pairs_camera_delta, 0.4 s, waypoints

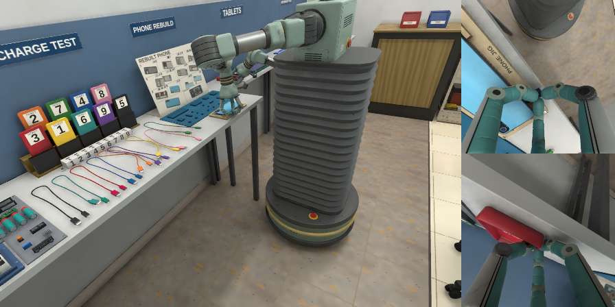R 23 -490 1671, -54 42 73, -54 49 -68, 0, tips 0 -10 145, 5 4 144, -6 4 144. L 12 -193 1219, 19 87 46, 78 15 -60, 7, tips 0 14 132, 8 -4 131, -10 -5 132. Base. Camera 1310, -8 -84 -54

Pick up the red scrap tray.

R: position x=+0 y=+1 z=+1 rotation rx=-0.1 ry=+0.0 rz=+0.0 grip=+1 thumb thumb_x=+0 thumb_y=+10 thumb_z=-5 index index_x=-10 index_y=-7 index_z=-7 middle middle_x=+10 middle_y=-6 middle_z=-6 | L: position x=+0 y=+0 z=+0 grip=-3 thumb thumb_x=+0 thumb_y=-3 thumb_z=-1 index index_x=+0 index_y=+0 index_z=+0 middle middle_x=+2 middle_y=+0 middle_z=-1 | base forward=+0 left=+0 turn_left=+0.0
